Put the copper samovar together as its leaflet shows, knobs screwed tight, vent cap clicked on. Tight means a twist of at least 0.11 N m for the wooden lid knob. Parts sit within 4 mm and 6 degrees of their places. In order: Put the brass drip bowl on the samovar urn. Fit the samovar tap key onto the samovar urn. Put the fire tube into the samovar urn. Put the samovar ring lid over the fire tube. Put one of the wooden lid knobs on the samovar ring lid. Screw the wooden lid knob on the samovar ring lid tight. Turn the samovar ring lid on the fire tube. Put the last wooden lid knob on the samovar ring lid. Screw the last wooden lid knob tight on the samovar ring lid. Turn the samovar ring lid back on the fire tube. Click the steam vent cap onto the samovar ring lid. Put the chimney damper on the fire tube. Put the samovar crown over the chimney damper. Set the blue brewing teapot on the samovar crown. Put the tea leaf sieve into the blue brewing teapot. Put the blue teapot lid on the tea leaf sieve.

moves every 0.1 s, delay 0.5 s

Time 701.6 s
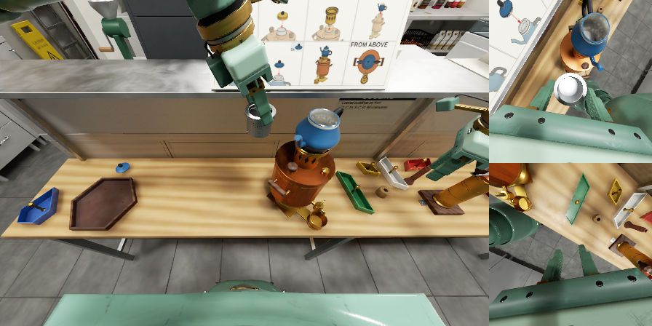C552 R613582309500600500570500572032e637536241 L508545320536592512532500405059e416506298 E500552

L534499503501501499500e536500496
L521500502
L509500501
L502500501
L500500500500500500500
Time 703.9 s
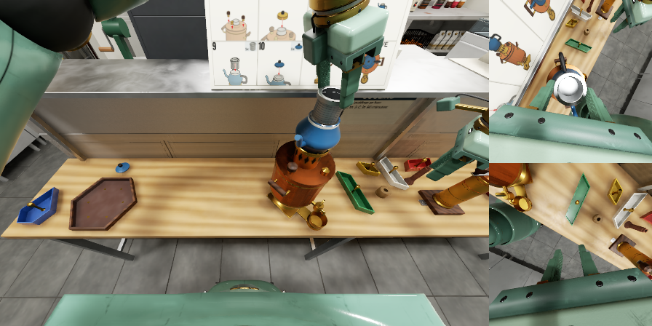C552 R613582309500600500570500572032e637536241 L541543325538592510527500404059e452504299 E500552

L500511500
L500510499
L500505499
L499501500
hold
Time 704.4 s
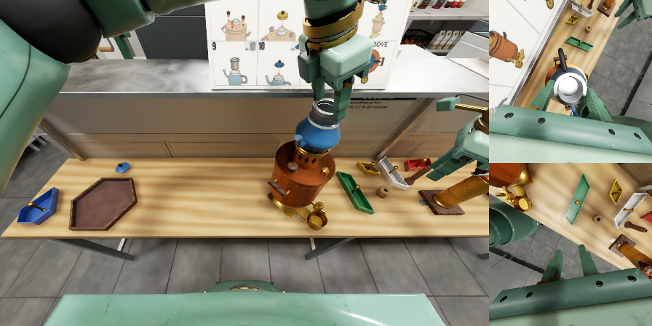C552 R613582309500600500570500572032e637536241 L541549325538592510527500404059e451507301 E500552

hold
L500500499500500500517
hold
hold
hold
hold
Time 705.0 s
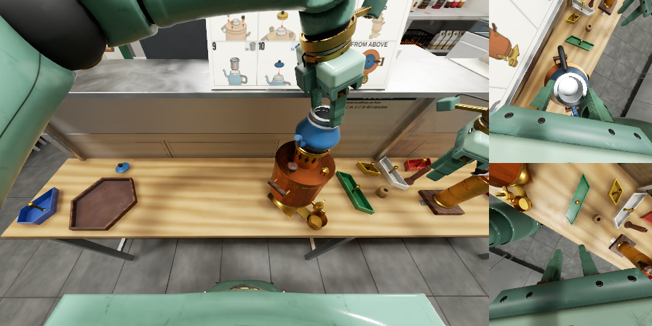C552 R613582309500600500570500572032e637536241 L541552325538592510527500404059e450509302 E500552

hold
L498492499
L495484499
L489481499500498500500
L482483498500496500500
L468490499500492500500e470485496
L456499499500488500500
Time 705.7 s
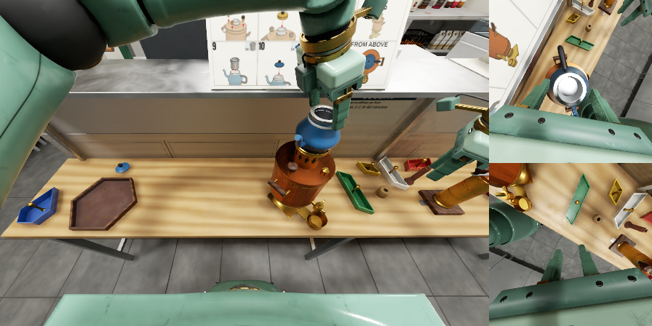C552 R613582309500600500570500572032e637536241 L540551324538592510527500404076e450508301 E500552

L449506499500485500500
L447511501499484501500
L449516504499485501500
L451522506500486501500
L452525507500487501500
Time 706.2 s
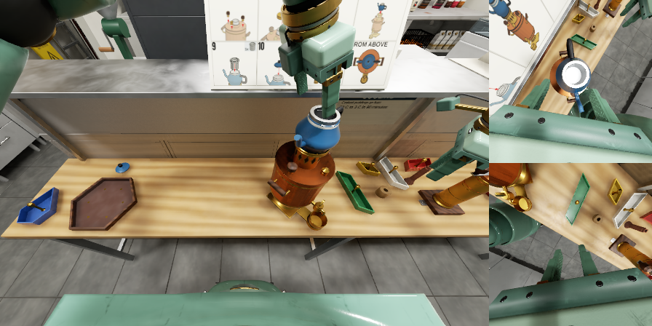C552 R613582309500600500570500572032e636536241 L527545324537592515538500407076e437502299 E500552

L452527508499487501500
L453527508499486501500
L454527508500486501500
L453527508500486501500
L453527508500486500500
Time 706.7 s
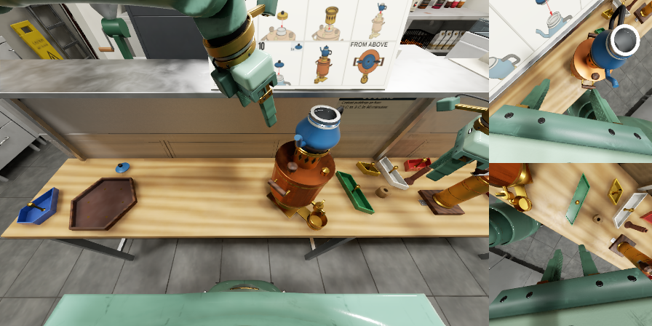C552 R613582309500600500570500572032e637536241 L500555326531592525562500421076e413503295 E500552

L453527508500486500500
L452527508500486501500
L453526508500487501500e475514483
L454527507500487501500
L454526507500486501500
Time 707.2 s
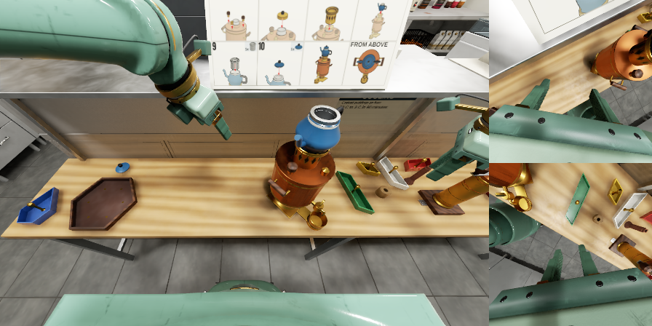C552 R613582309500600500570500572032e637536241 L477568330525592531578500438076e398509290 E500552

L453526507500486500500
L453527508500486500500
L453527508500486501500
L453526507500486501500
L453526507500487501500
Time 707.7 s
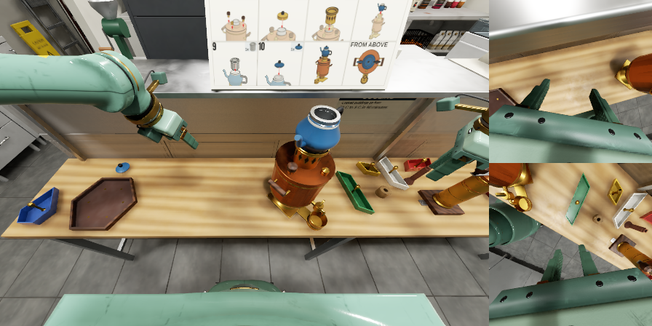C552 R613582309500600500570500572032e637536241 L449584335515592536593500462076e380520279 E500552

L453527507500487501500
L454526508500486500500e493509489
L453526510500486500500
L454525511501486501500
L454526513501486501500
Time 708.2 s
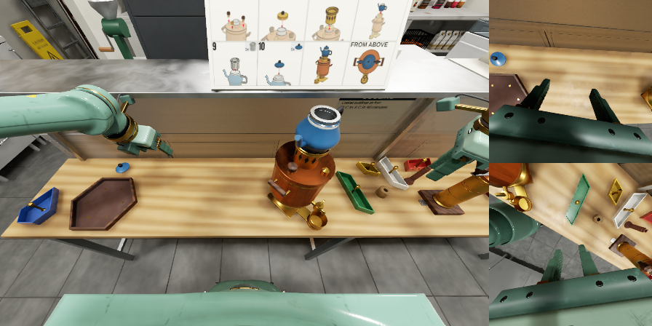C552 R613582309500600500570500572032e637536241 L426598339506592538599500485076e372528271 E500552

L455525515500486500500
L455525516500486500500
L456525517501486500500
L456525517501486501500e509509515
L456524517501486501500e511510517
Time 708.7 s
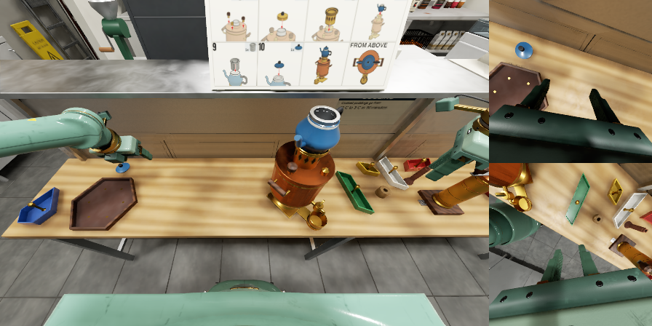C552 R613582310500600500570500572032e637536242 L401612344496592538599500510076e369535265 E500552

L458523517501487500500e513513519
L463521515500488500500
L473515511500491501500
L483509508501494501500
L492503505
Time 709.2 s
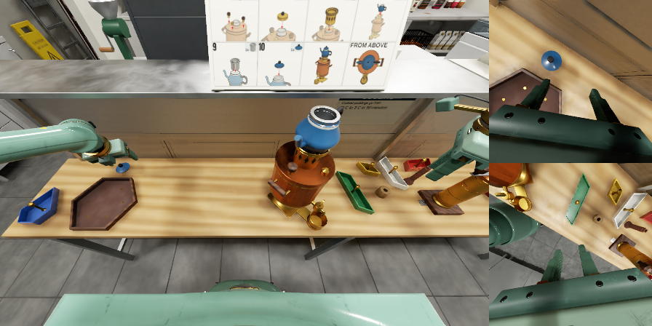C552 R613582310500600500570500572032e637536242 L376627353486592536593500536076e371540270 E500552

hold
L501500500
hold
hold
hold
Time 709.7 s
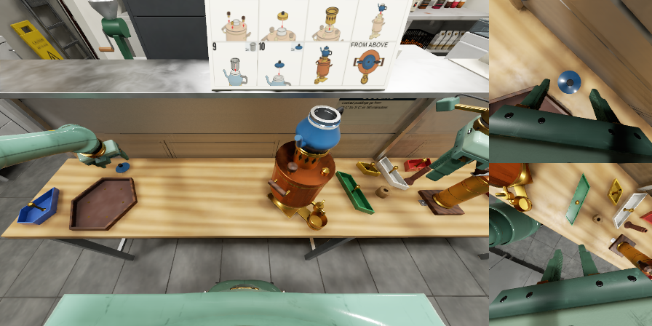C552 R613582309500600500570500572032e637536241 L361635359480592533586500551076e377547278 E500552

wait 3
L499505501500500499470
L499511502
L499514503
L498514503
L498513502
L499510502
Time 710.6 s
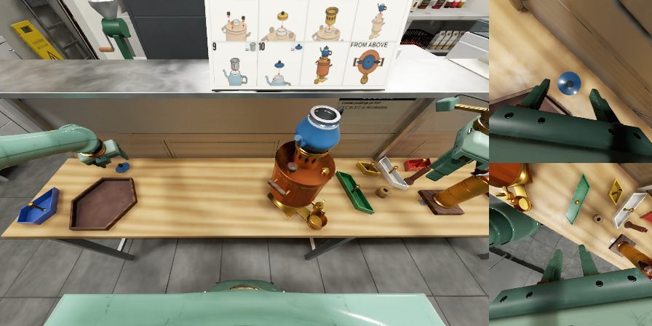C552 R613582309500600500570500572032e637536241 L360636359480592533586500551076e378548279 E500552

L499505501
hold
hold
hold
L500500500500500500460
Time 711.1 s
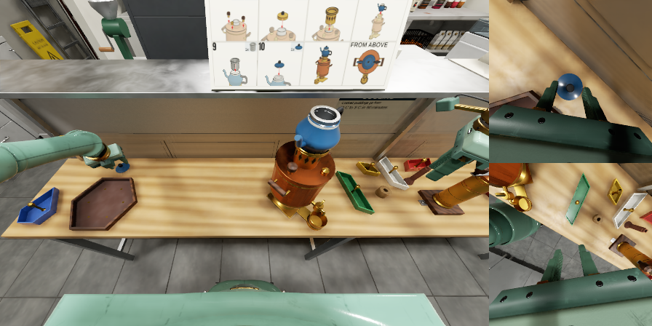C552 R613582309500600500570500572032e637536241 L360643360481592533586500551046e382554282 E500552

L500500500500500500460
L500500499500500500468
hold
hold
L500499500
hold
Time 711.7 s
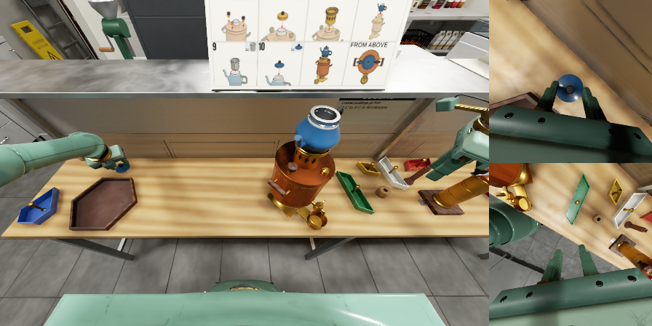C552 R613582309500600500570500572032e637536242 L360644361481592533586500551018e383555282 E500552

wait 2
L500491500
L502482499
L512476495500504500500
L524474490500508500500
L535472486500511500500e482474482
L541472484500513499500e484476481
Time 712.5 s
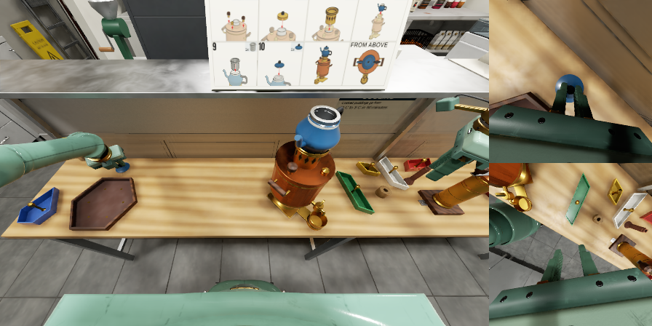C552 R613582309500600500570500572032e637536241 L360644361481592533586500551014e383555282 E500552

L545472483499514499500
L545472482499514500500
L545473482499514500500
L546472482500514499500
L545472482500514499500
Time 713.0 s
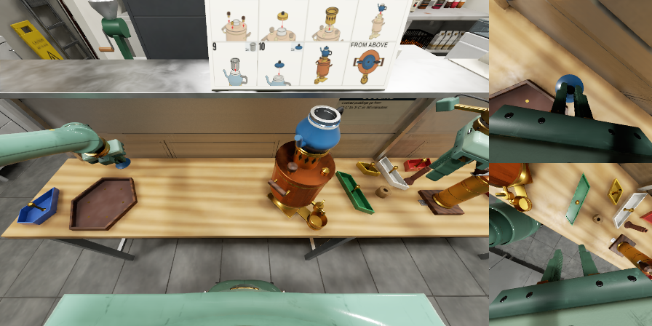C552 R613582309500600500570500572032e637536242 L373629356485592537593500538014e373542273 E500552

L545472482499514500500
L545473483499514500500e500488499
L546472484499514500500e503486504
L547472486499514499500
L547472489500514499500
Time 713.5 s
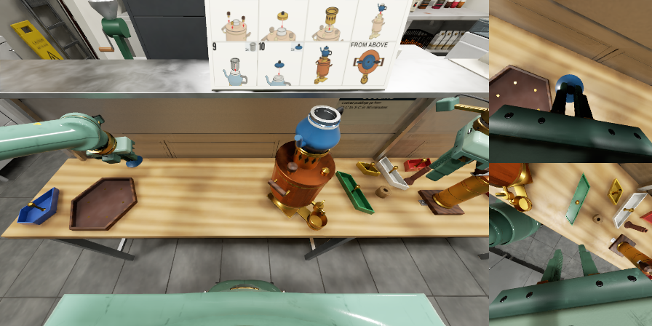C552 R613582309500600499570500572032e637536242 L395616347494592539599500515014e369537267 E500552

L547471491500514500500
L548471492499514500500
L548471493499514500500
L548470493500514499500e520479520
L547470493500513499500
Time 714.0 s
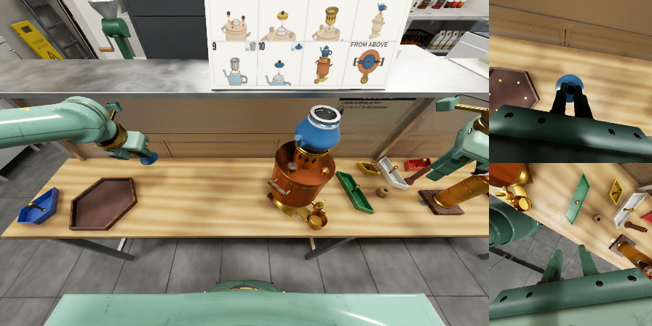C552 R613582309500600500570500572032e637536242 L420601339504592539599500490014e369531266 E500552

L546471493500513500500
L546472493500514500500
L547471493500514499500
L546471493500513499500
L546471493500513499500
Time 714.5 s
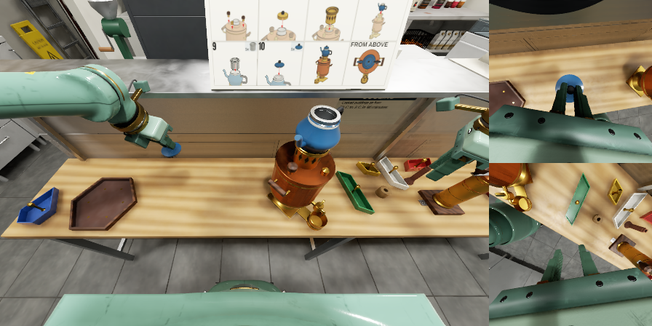C552 R613582309500600499570500572032e637536241 L445585335514592536594500465014e377522276 E500552

L546470493500514499500
L546471493500514500500
L546472493500513500500
L546471493500513499500
L546470492500513499500
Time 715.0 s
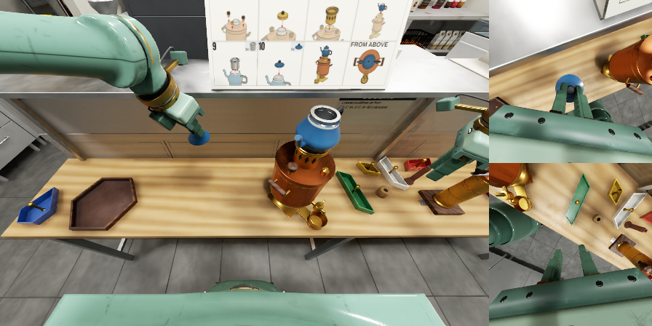C552 R613582309500600500570500572032e637536241 L470569331522592532582500443014e390511286 E500552

L545471492501513499500
L546472492501513499500
L547474493500514499500
L550479494500514499500e545495505
L551485496500514499500e548498504
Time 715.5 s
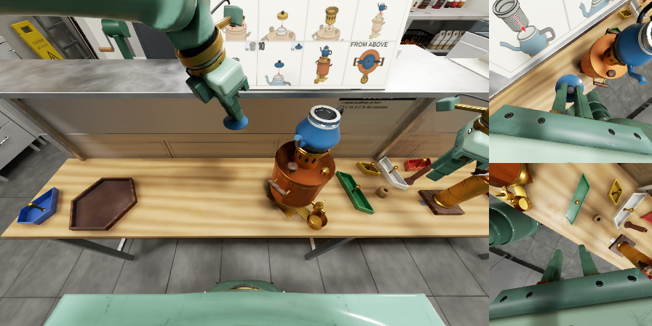C552 R613582309500600500570500572032e637536241 L495554328529592525565500424014e408503293 E500552

L550491497501513499500
L546496498501512499500
L534499499501509499500
L521500500501506499500
L510500500
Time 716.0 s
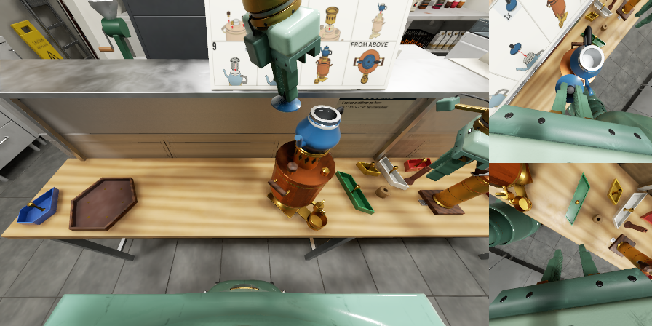C552 R613582309500600500570500572032e637536241 L524540324535592515541499409014e436498297 E500552

hold
hold
hold
hold
L500499499
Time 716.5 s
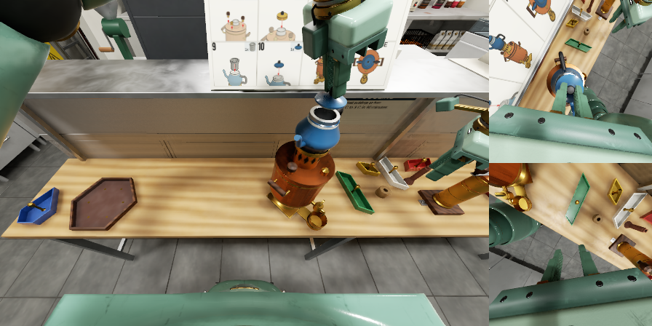C552 R613582309500600500570500572032e637536241 L540539324537592510527500404014e451501298 E500552

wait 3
L499504501
L500508501499500501500
L500510501
L500510501
L499509501
L499507500
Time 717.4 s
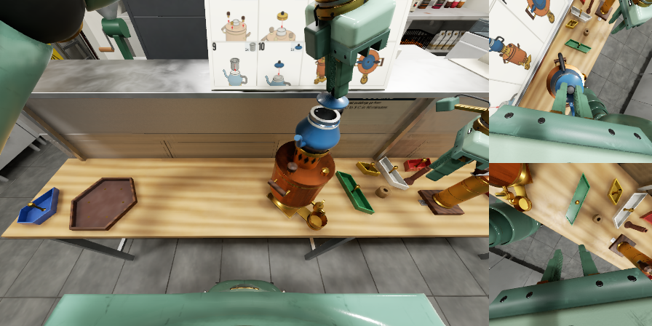C552 R613582309500600500570500572032e637536241 L541539324538592511527500404014e452502298 E500552

L500506500500500501500
L500506499
L500504499
hold
hold
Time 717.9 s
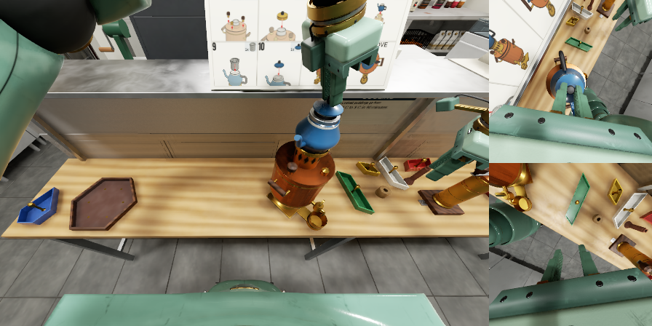C552 R613582309500600500570500572032e637536241 L541544325537592510527499404014e452504299 E500552

hold
L500500499500500500517
hold
hold
hold
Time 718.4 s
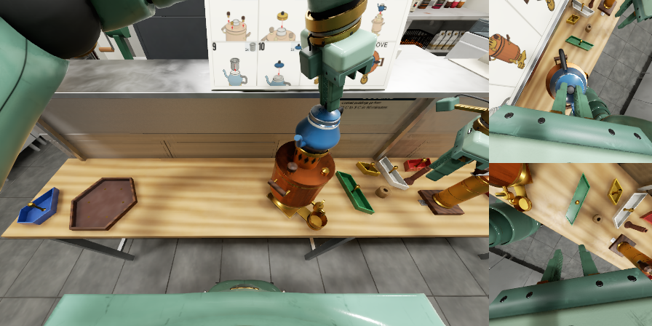C552 R613582309500600500570500572032e637536242 L541547325536593510527499404014e452505300 E500552

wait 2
L498492499
L495485499
L491480498
L486480497499500501500
L473486495499500504500
L460494492498500507500
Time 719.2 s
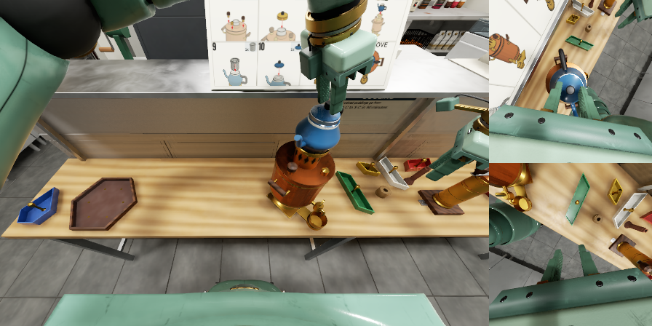C552 R613582309500600500570500572032e637536241 L541547325536593510527499404031e452505300 E500552

L451501489498500509500e466487495
L447506487497501510500
L447510487497501510500
L448514487497500510500
L449517487497500510500
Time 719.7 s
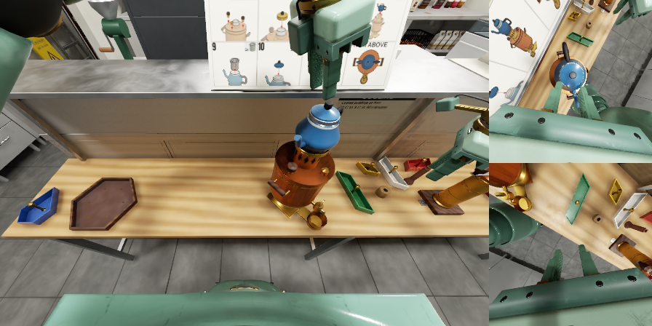C552 R613582309500600500570500572032e636536241 L529538323531595508528499404031e443500298 E500552

L449518488497500511500
L451518489497500510500
L456518490497500509500
L467514492497500507500
L478509495498500505500
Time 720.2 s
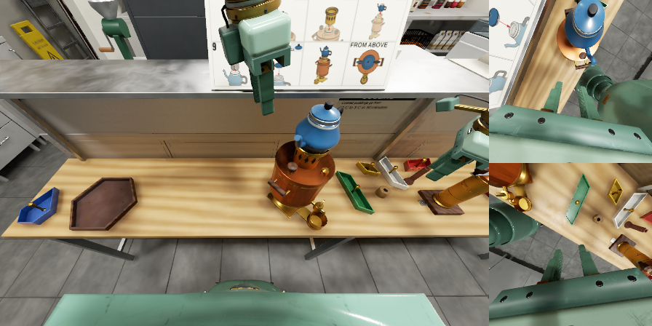C552 R613582309500600500570500572032e637536241 L501544316515599504527500404031e423497295 E500552

L489504498
L497501499500500502500
hold
hold
hold
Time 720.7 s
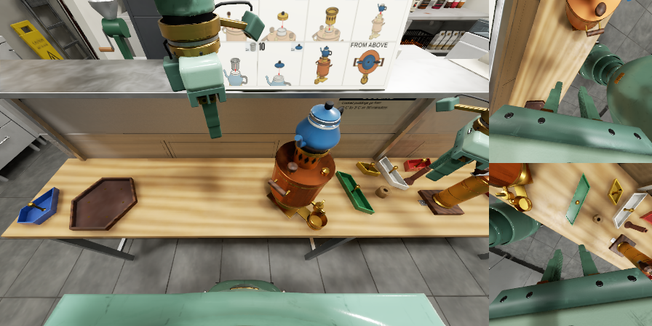C552 R613582309500600500570500572032e637536241 L481552311502600500527499404031e411498292 E500552

hold
hold
hold
hold
hold
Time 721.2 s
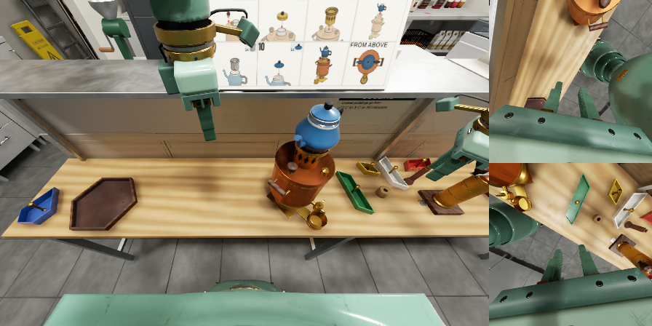C552 R613582309500600500570500572032e637536242 L481553311500600500527500404031e411498292 E500552

hold
hold
hold
hold
hold
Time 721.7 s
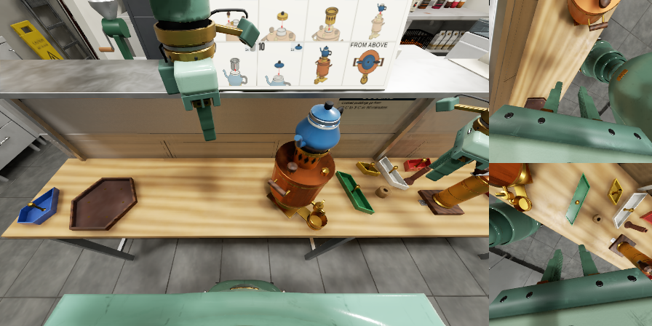C552 R613582309500600500570500572032e637536242 L481553311500600500527500404031e411498292 E500552

hold
hold
hold
hold
hold
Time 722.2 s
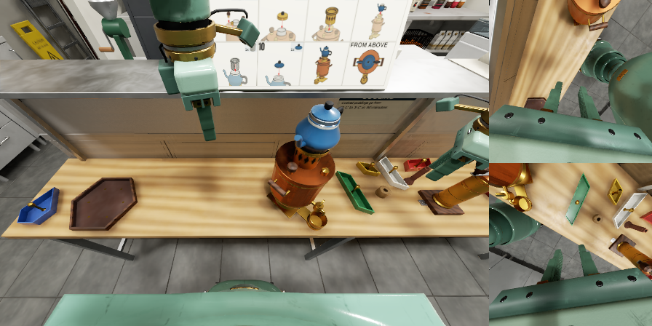C552 R613582309500600500570500572032e637536242 L481553311500600500527500404031e411498292 E500552

done
